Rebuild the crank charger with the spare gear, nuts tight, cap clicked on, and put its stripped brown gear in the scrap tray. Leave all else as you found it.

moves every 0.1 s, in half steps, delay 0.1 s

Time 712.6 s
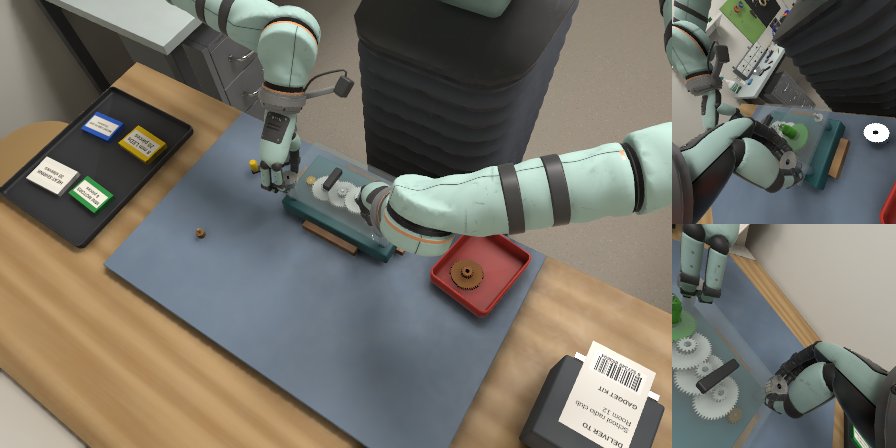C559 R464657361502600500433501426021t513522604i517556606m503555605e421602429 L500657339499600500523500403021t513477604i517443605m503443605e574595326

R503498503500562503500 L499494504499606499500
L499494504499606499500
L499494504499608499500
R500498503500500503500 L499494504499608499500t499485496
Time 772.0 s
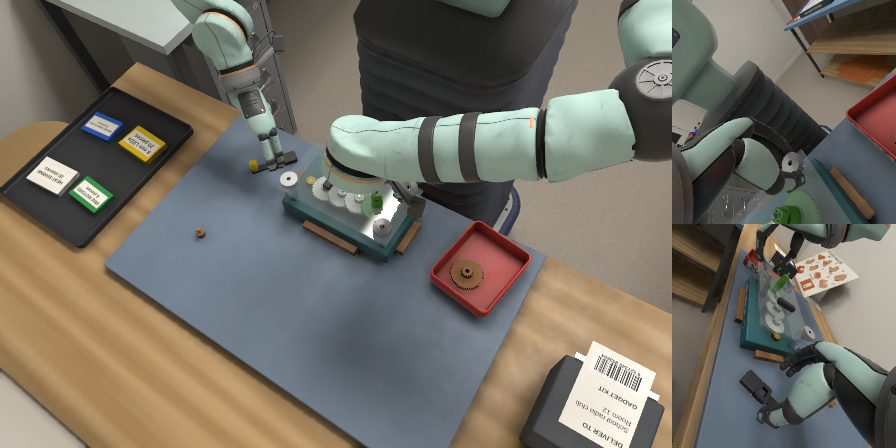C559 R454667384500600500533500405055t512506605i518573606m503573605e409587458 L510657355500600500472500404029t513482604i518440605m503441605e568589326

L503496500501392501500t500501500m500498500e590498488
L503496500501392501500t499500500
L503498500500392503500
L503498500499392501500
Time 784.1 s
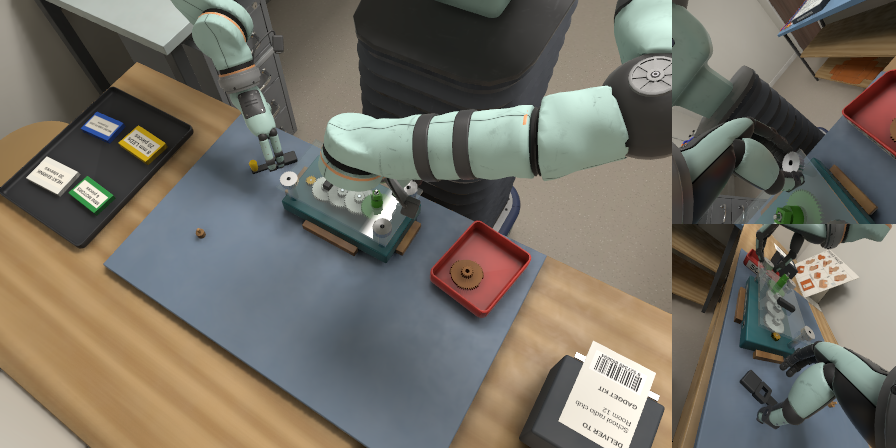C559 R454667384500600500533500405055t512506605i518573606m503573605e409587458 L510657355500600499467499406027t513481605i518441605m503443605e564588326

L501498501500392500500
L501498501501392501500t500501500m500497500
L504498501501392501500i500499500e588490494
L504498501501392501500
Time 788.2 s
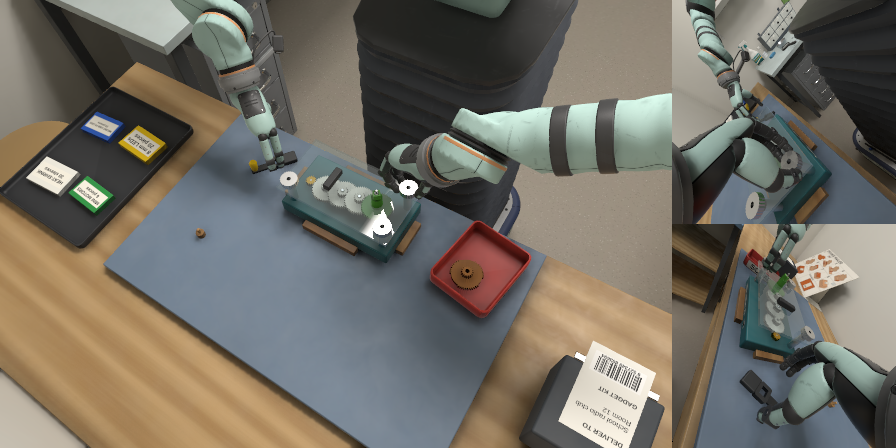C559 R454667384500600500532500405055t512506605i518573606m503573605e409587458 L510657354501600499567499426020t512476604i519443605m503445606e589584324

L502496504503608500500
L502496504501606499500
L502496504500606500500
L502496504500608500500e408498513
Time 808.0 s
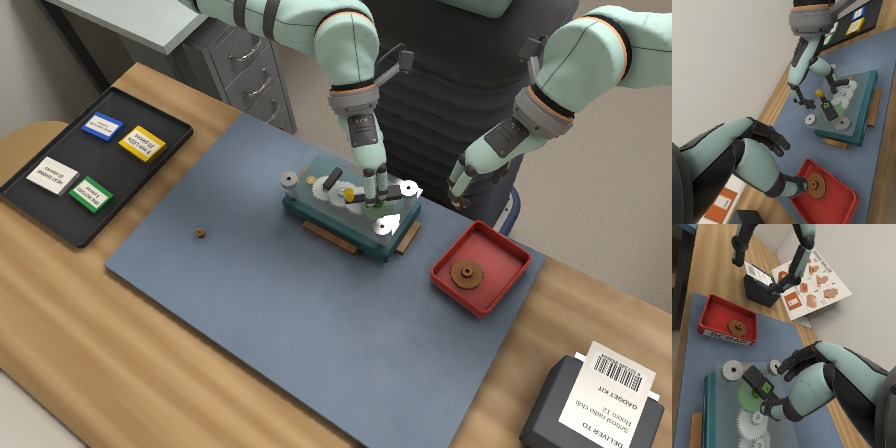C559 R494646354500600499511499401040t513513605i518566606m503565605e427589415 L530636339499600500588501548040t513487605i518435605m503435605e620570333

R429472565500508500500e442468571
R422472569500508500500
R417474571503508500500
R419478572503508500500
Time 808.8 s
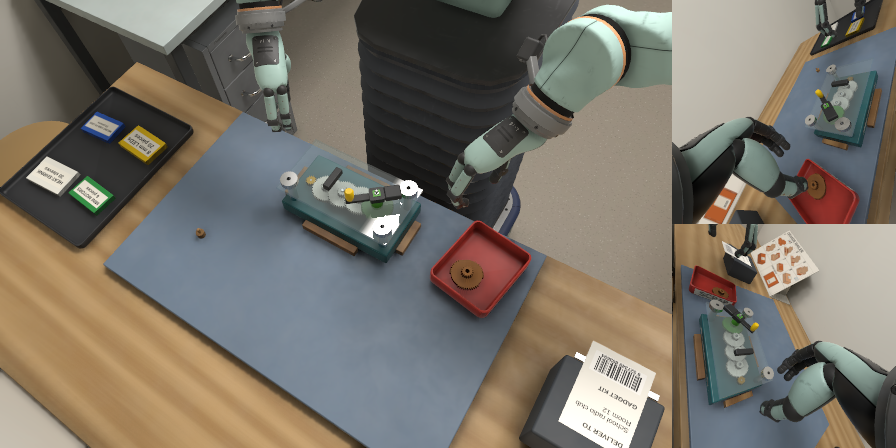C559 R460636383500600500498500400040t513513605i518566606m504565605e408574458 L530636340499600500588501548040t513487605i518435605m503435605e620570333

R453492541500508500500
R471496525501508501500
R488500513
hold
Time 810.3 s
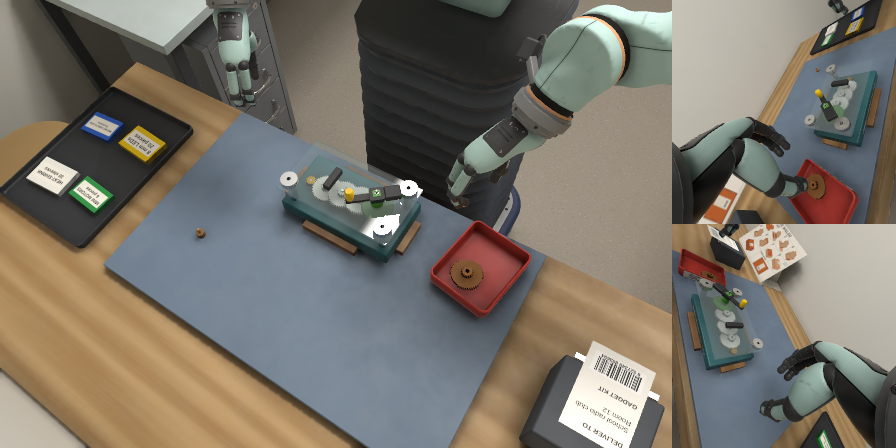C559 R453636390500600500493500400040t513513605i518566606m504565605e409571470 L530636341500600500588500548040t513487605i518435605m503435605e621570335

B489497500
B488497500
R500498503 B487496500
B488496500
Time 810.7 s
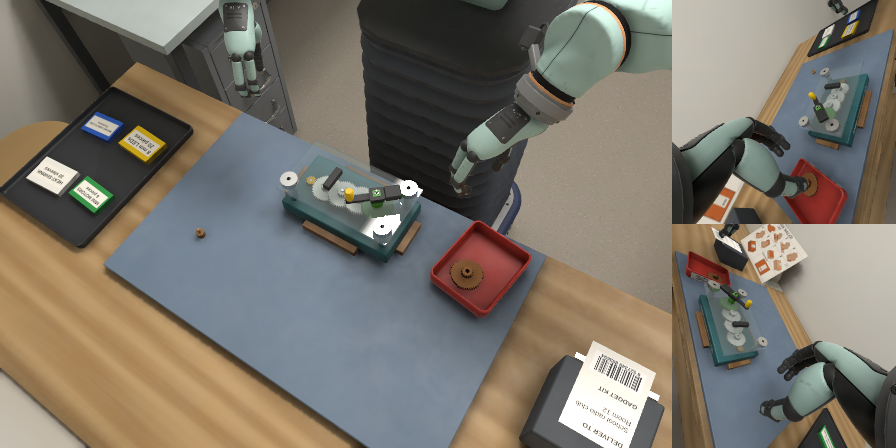C559 R454636395500600500493500400040t513513605i518566606m504565605e410571475 L532636346499600500588501548040t513487605i518435605m503435605e622570340

B490497500
B492498500
B495499500
hold
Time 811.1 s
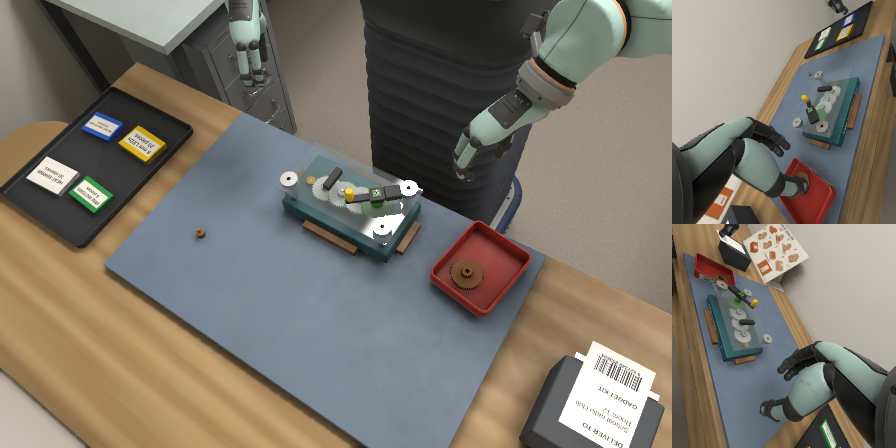C559 R455636400500600500493500400040t513513605i518566606m504565605e411571478 L533636350500600500588501548040t513487605i518435605m503435605e623570343

hold
hold
hold
hold
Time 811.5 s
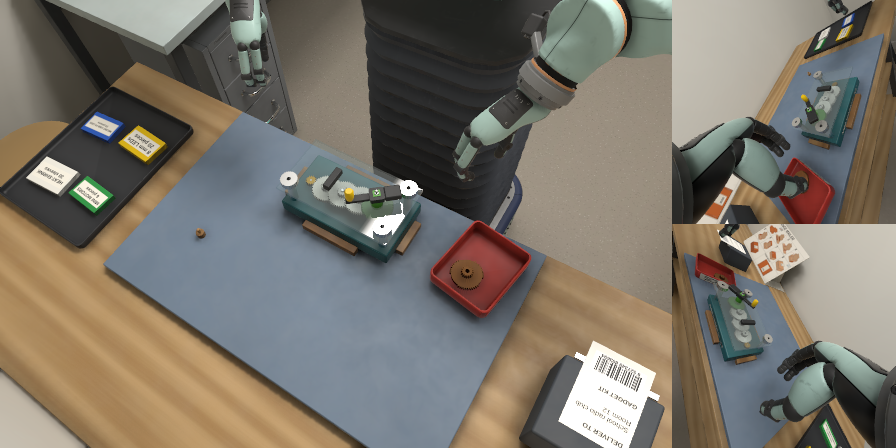C559 R455636399500600500493500400040t513513605i518566606m504565605e411571478 L533636350500600500588500548040t513487605i518435605m503435605e623570344

hold
hold
B499500500
B498500500
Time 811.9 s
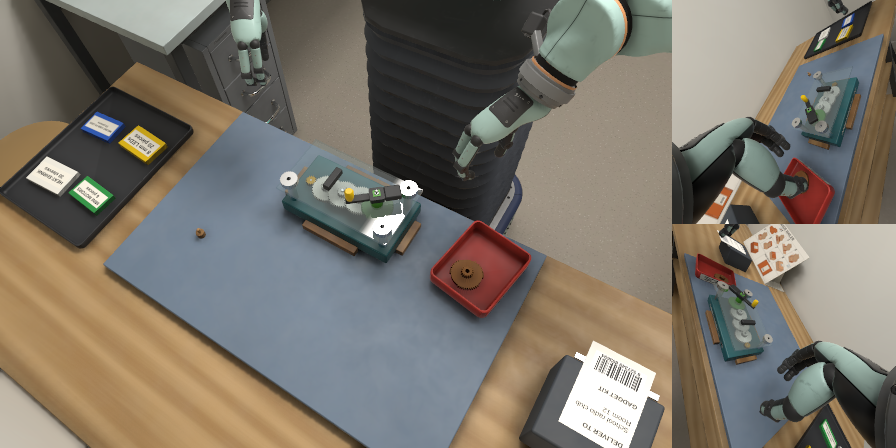C559 R456636400500600500493500400040t513513605i518566606m504565605e412571479 L533636350500600500588500548040t513487605i518435605m503435605e623570344

B497499500
B496499500
B495499500
B494499500
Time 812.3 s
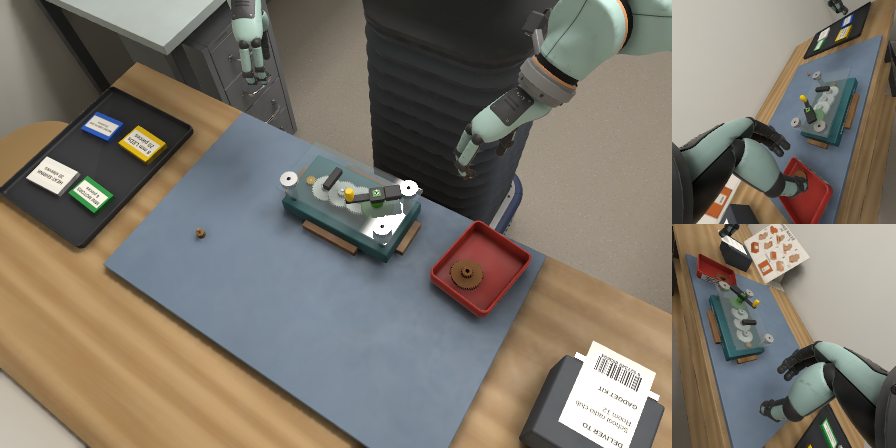C559 R456636401500600500493500400040t513513605i518566606m504565605e412571480 L534636352499600500588501548040t513487605i518435605m503435605e624570345

B493499500
B493498500
B492498500
B491498500
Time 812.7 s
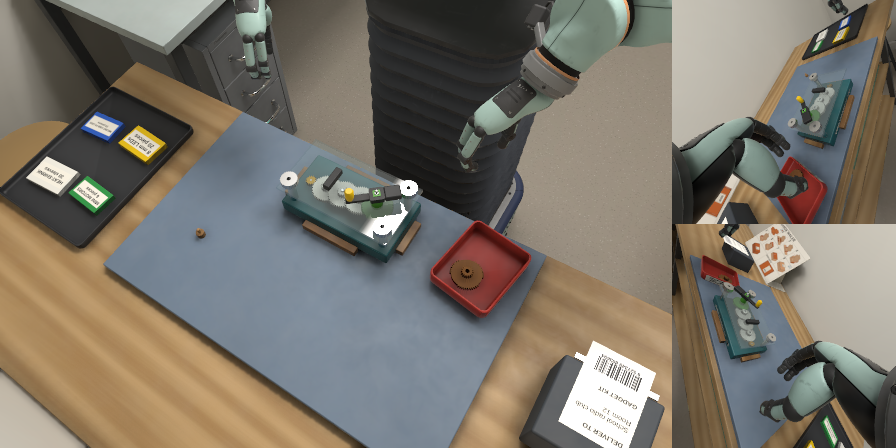C559 R457636404500600500493500400040t513513605i518566606m504565605e413571483 L535636355499600500588500548040t513487605i518435605m503435605e625570348

B490498500
B489498500
B488498500
B488498500
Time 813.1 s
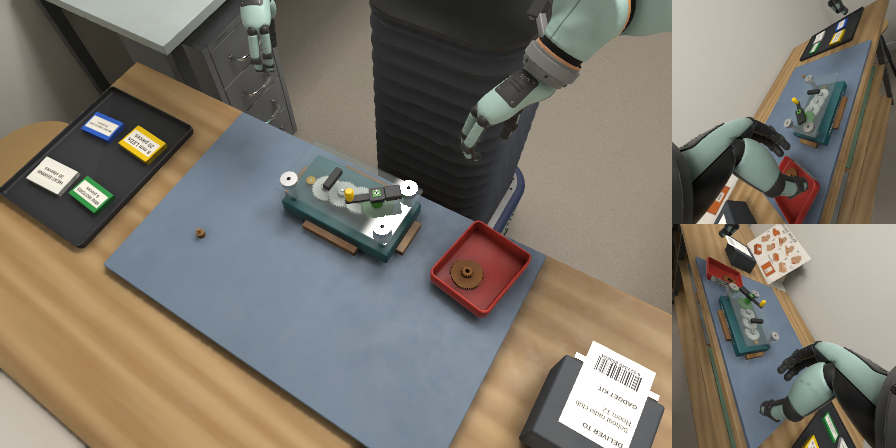C559 R459636409500600500493500400040t513513605i518566606m504565605e415571488 L537636359500600500588500548040t513487605i518435605m503435605e627570353

B488498500
B487497500
B486497500
B486497500
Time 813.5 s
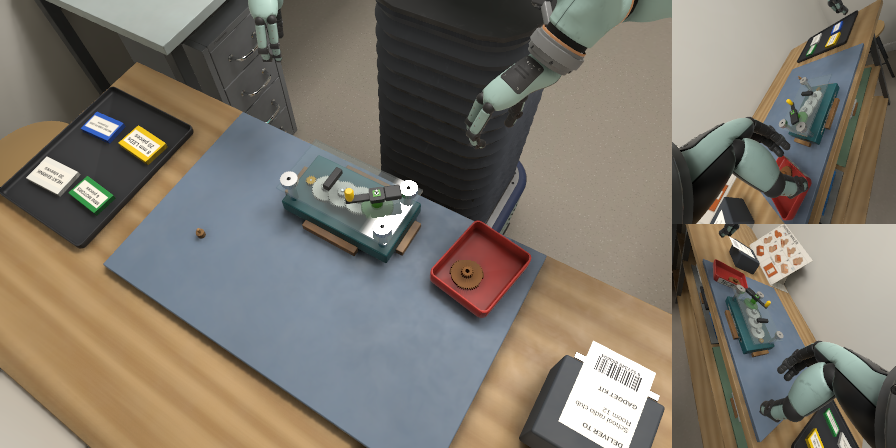C559 R461636414500600500493500400040t513513605i518566606m504565605e417571493 L539636364499600500588500548040t513487605i518435605m503435605e629570358

B485497500
B484497500
B485497500
B485497500
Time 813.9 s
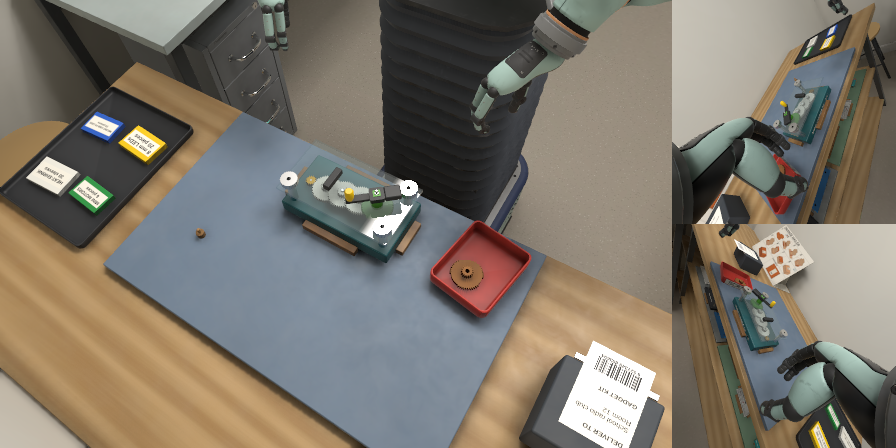C559 R464636421500600500493500400040t513513605i518566606m504565605e420571500 L542636371499600500588501548040t513487605i518435605m503435605e632570365

B484497500
B483497500
B483497500
B484497500
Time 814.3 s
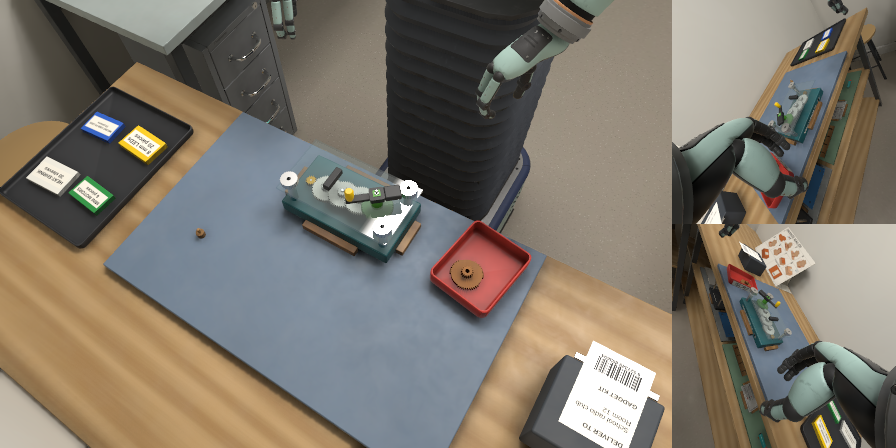C559 R466636427500600500493500400040t513513605i518566606m504565605e423571507 L544636377500600500588500548040t513487605i518435605m503435605e635570372

B484497500
B483497500
B483497500
B484497500
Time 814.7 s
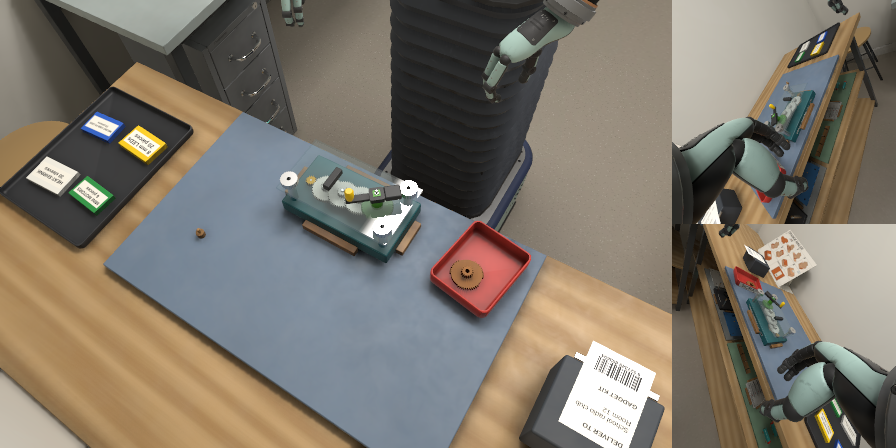C559 R469636434500600500493500400040t513513605i518566606m504565605e426571513 L547636384500600500588500548040t513487605i518435605m503435605e637570379

B484497500
B484497500
B484497499
B485497499
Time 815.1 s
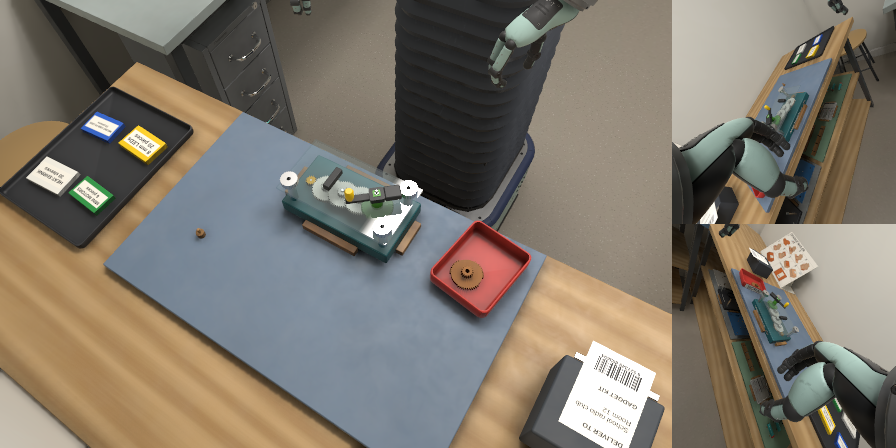C559 R472636441500600500493500400040t513513605i518566606m504565605e429571520 L550636391499600500588501548040t513487605i518435605m503435605e640570385

B485497500
B485497500
B486497500
B487497500
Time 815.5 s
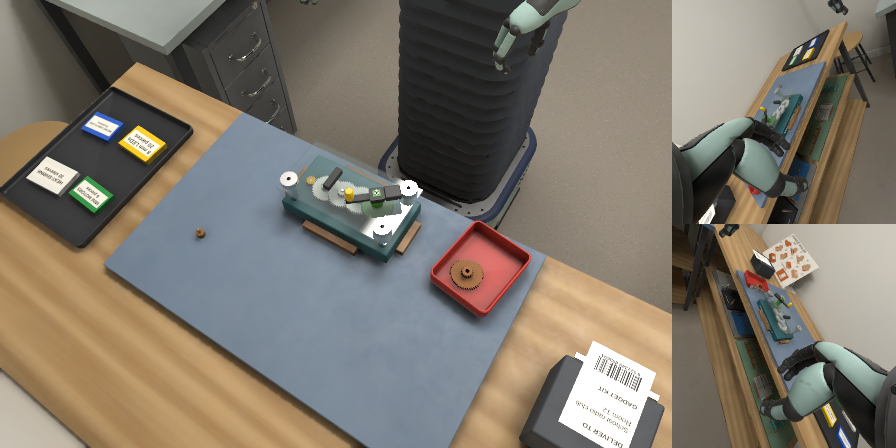C559 R475636447500600500493500400040t513513605i518566606m504565605e431571527 L552636397499600500588501548040t513487605i518435605m503435605e643570391

B487498500
B488498500
B489498500
B489498500
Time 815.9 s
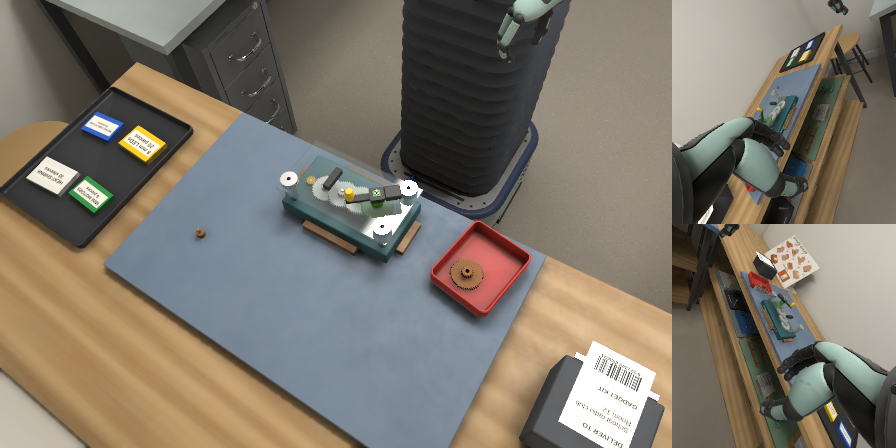C559 R477636452500600500493500400040t513513605i518566606m504565605e433571532 L555636403499600500588501548040t513487605i518435605m503435605e645570397

B489498500
B490498500
B492498500
B493498500
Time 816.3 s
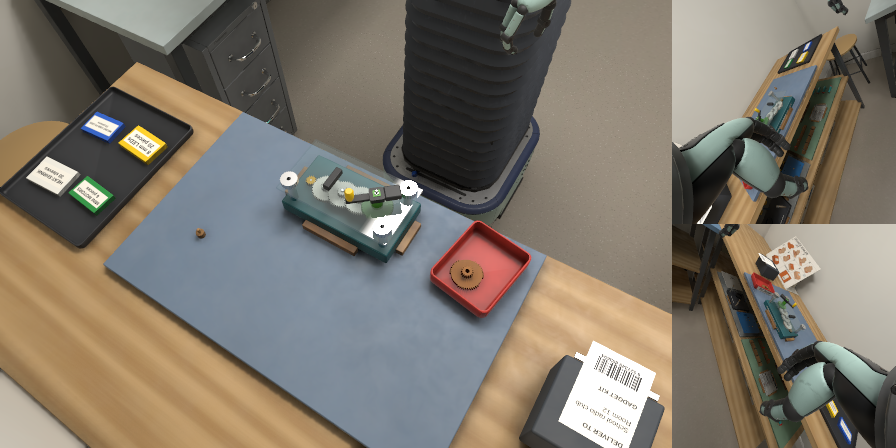C559 R479636457500600500493500400040t513513605i518566606m504565605e435571536 L556636407499600500588501548040t513487605i518435605m503435605e646570401

B493499500
B494499500
B495499500
B495499500
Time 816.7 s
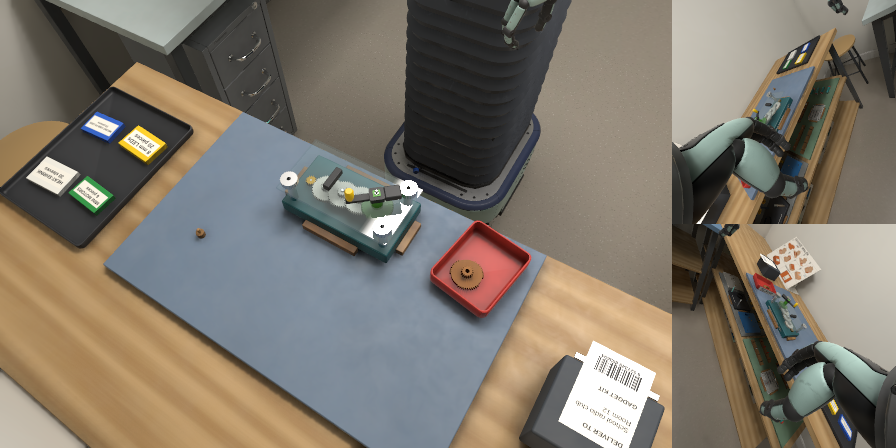C559 R480636459500600500493500400040t513513605i518566606m504565605e436571538 L557636410499600500588501548040t513487605i518435605m503435605e647570403

B496499500
hold
B499500500
hold
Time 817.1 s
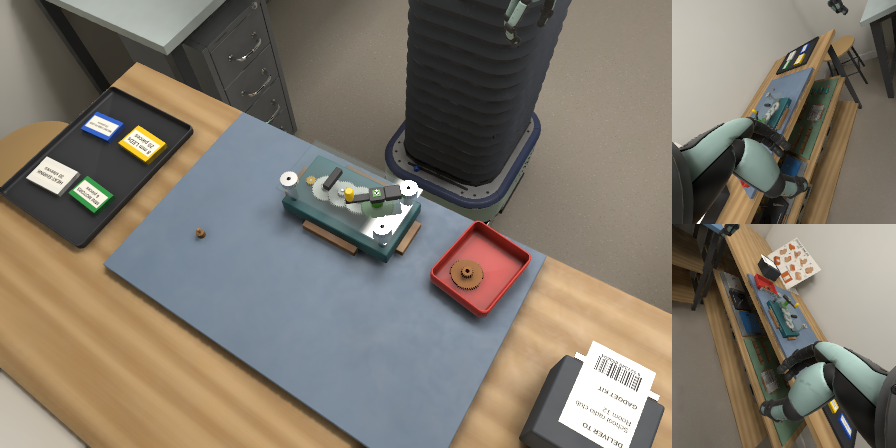C559 R480636461500600500493500400040t513513605i518566606m504565605e436571539 L558636411499600500588501548040t513487605i518435605m503435605e648570404

hold
hold
hold
hold
R501502501 L501502501
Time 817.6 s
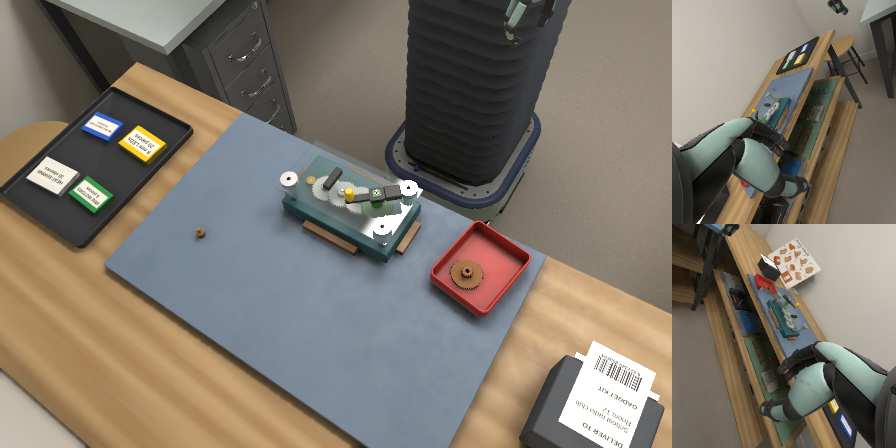C559 R480636461500600500493500400040t513513605i518566606m504565605e436571540 L558636411499600500588501548040t513487605i518435605m503435605e648570404

R501510501e497520500 L501510501e501520499
R501520501e496534502 L499520501e503542497
R500528500e496542502 L499528501e506564497
R500530500500500500500e496550502 L501534499501500499500e507568498
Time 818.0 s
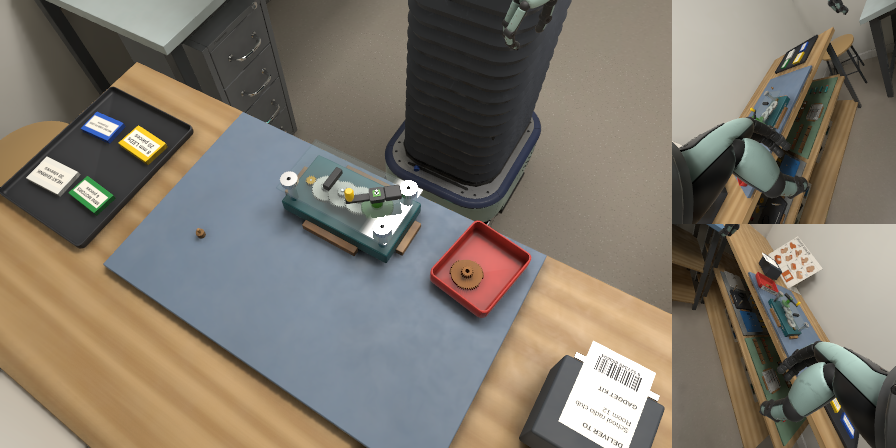C559 R480641460500600500493500400040t513513605i518566606m504565605e436577539 L558641411500600500588500548040t513487605i518435605m503435605e649579404

R501544501501500499500e493562499 L501552499504500498500e500566494
R500558500503500497500e493564493 L499562499504500498500e493560490
R499568499506500497500e493564488 L499568499506500497500e490562488
R497564497504500498500e494558486 L499564499504500496500e490558488
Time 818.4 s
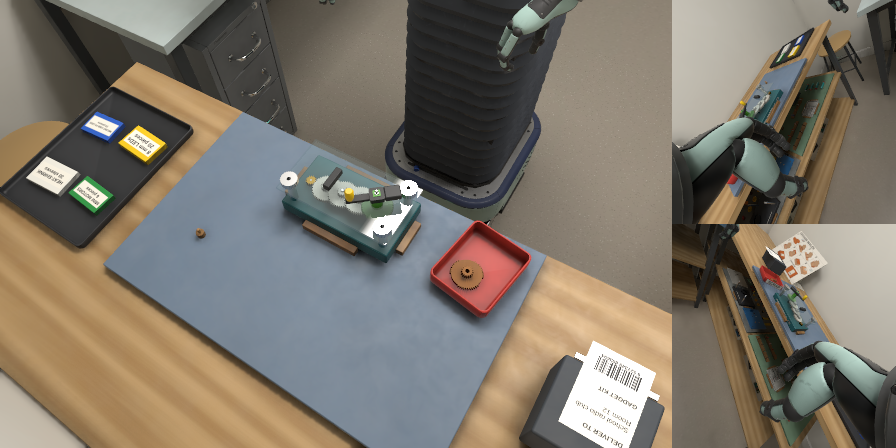C559 R480652460502600502493502400040t513513605i518566606m504565605e434592538 L558653410501600503588497548040t513487605i518435605m503435605e648593402

R499548499503500497500e494544489 L500548500503500497500e493544490
R501544501503500497500e493542490 L501544501504500498500e493542490
R501552501504500498500e491552486 L501552501504500498500e493550488
R499564499506500497500e491560483 L499562499504500498500e490558485
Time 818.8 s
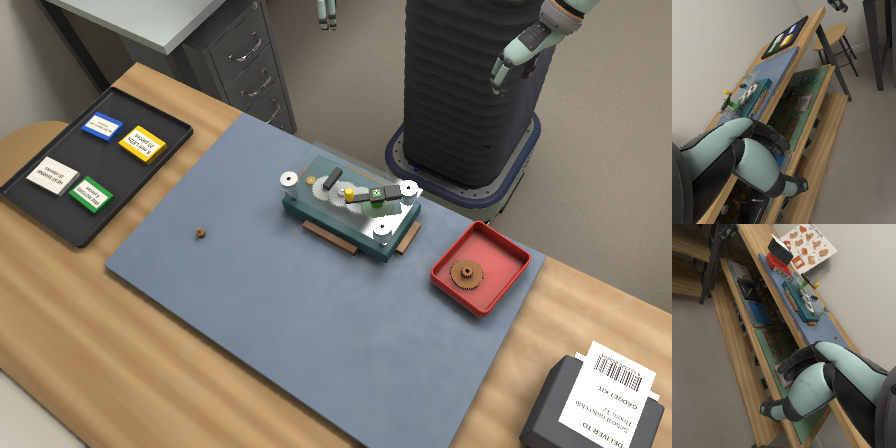C559 R480666460504600506493506400040t513513605i518566606m504565605e433602536 L558667410504600507588493548040t513487605i518435605m503435605e646604400

R497566497506500497500e491560483 L497566497506500497500e488560486
R499558499506500497500e491554486 L499560499504500496500e488556486
R501554501504500496500e491552486 L500554500504500496500e491552486
R501560501504500496500e491556486 L501560501506500497500e491556486
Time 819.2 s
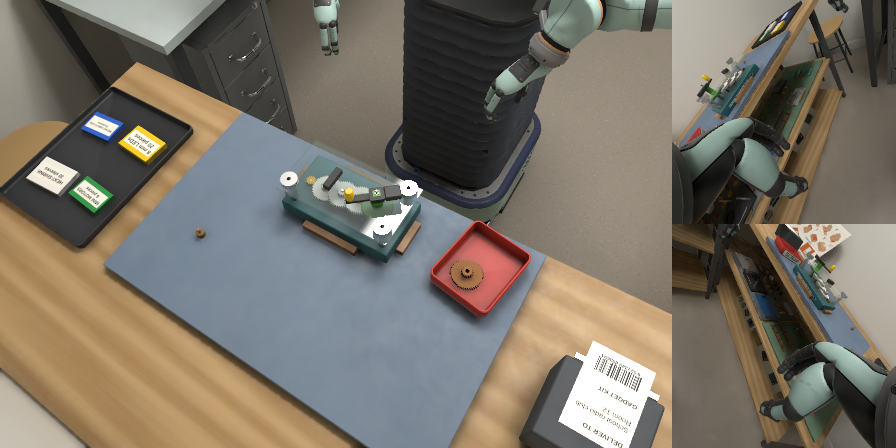C559 R479679459506599510493510401040t513513605i518566606m504565605e431615533 L557680409506599510587489547040t513487605i518435605m503435605e644616397

R500566500507500496500e491562483 L501566501506500497500e490560485
R499570499507500496500e491564480 L500568500507500496500e487562485
R500572500507500496500e489566482 L500570500507500496500e487564485
R501570501507500496500e489566482 L499572501507500496500e488566483
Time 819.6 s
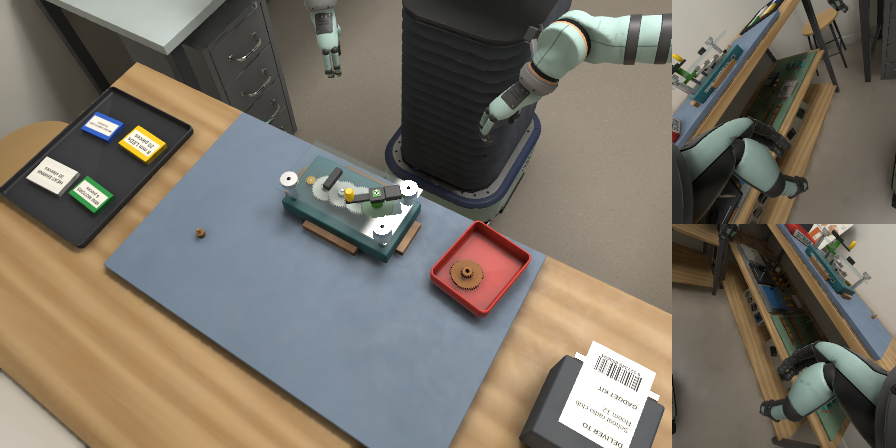C559 R479697459510598516494516402040t513513605i518566606m504565605e428629529 L557698409510598516587483546040t513487605i518435605m503435605e642630393

R501564501506500497500e489562482 L500566503507500496500e488562483
R501564501506500497500e489562482 L503564503507500496500e490560485
R501568501507500496500e491564483 L503568503507500496500e490562485
R501570501507500496500e491564483 L500568503507500496500e487564485
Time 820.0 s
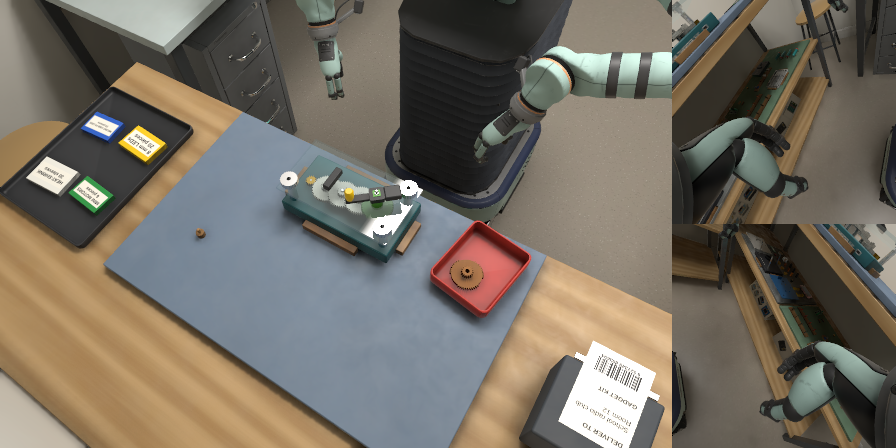C559 R479713459514597521494522403040t513513605i518566606m504565605e426643526 L557714410514597522586478545040t513487605i518435605m503435605e640644390

R502562504507500496500e491560483 L500562503506500497500e490560485
R503566506507500496500e490564485 L503566503507500496500e490564485
R503572503507500496500e489568482 L503570503508500494500e488566483
R503570503508500494500e489566482 L502570504507500496500e488566483
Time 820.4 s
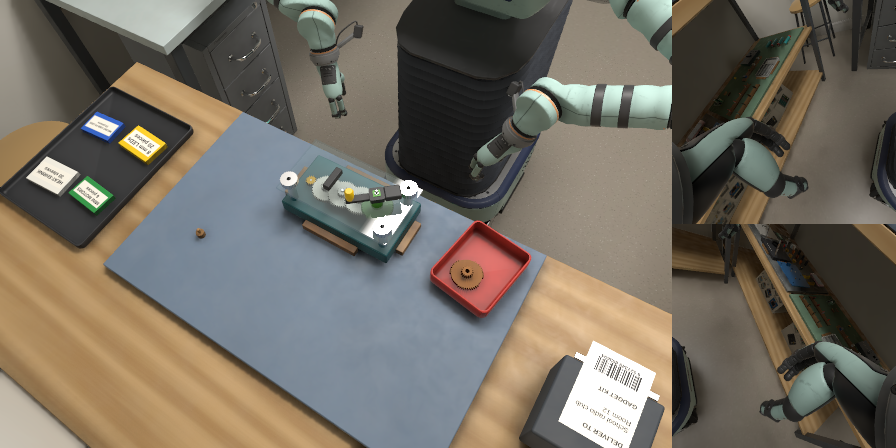C559 R480726460517595525495526404040t513513605i518566606m504565605e424657522 L558727410517595526585473544040t513487605i518435605m503435605e638658387

R503570506508500494500e491566483 L503570506507500496500e488566483
R503570506507500496500e491568483 L504570507508500494500e488566483
R503570506507500496500e491568483 L504570507508500494500e488568483
R504564507507500496500e488564483 L504562507507500496500e490564485
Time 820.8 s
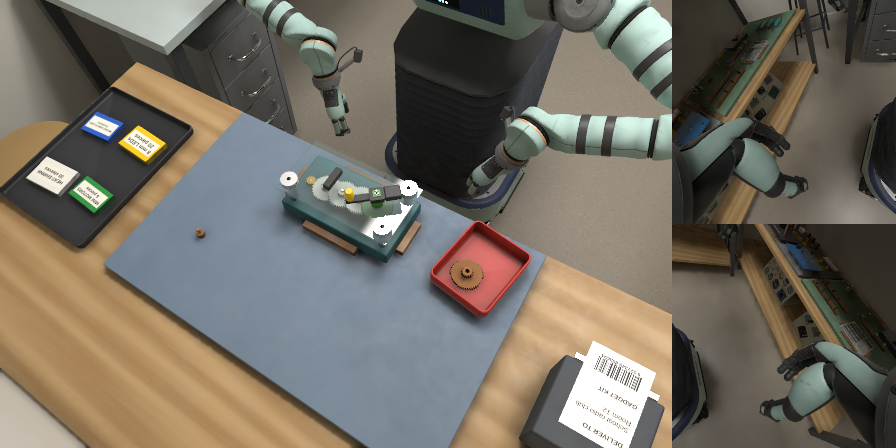C559 R480743461520593531496533406040t513513605i518566606m504565605e422672519 L558744411521592532584466542040t513487605i518435605m503435605e635673383

R503548506507500496500e488556483 L503548506506500497500e491554483
R502534504e491540489 L502534504504500498500e493538488
R502520504501500499500e497522492 L503520503503500497500e494522495
Re503510497 L503506503
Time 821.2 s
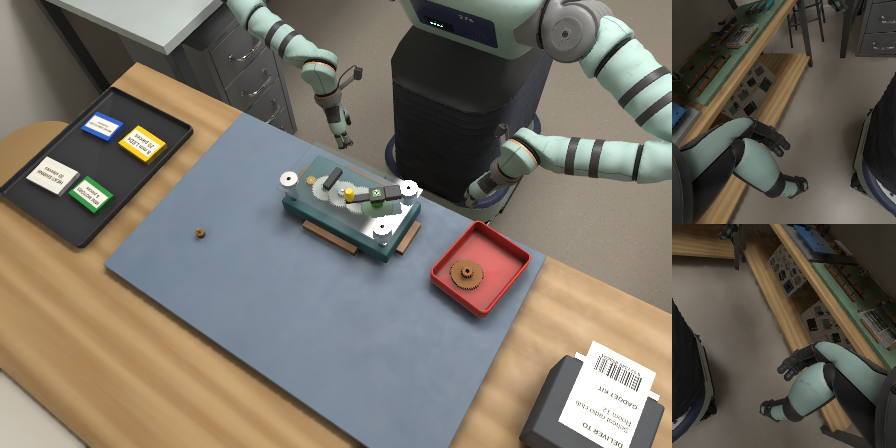C559 R481753462523591535497536407040t513513605i518566606m504565605e420680517 L559754412523591536583463541040t513487605i518435605m503435605e634681381

L502502504500500500500
hold
hold
L501500501
